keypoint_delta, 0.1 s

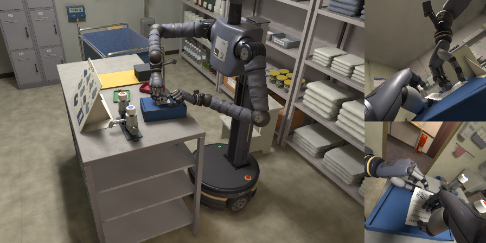R -100 813 1487, 10 99 0, 0 0 -100, 30, tips 15 24 125, 21 70 125, 4 69 126, -12 70 122, -28 73 109. L -57 801 1419, -88 40 -26, 39 91 12, 10, tips 16 -28 124, 16 -63 125, 6 -44 68, -10 -41 60, -22 -40 54. Base. Camera 1748, 1 55 84, 100 -2 0

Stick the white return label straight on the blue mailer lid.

R500508501501499505501499496t501499500i500500500m500502501r500500500l500500500 L502497500502505500498496499t498504500i499498501m500499504r500501503l500500503 B500500500
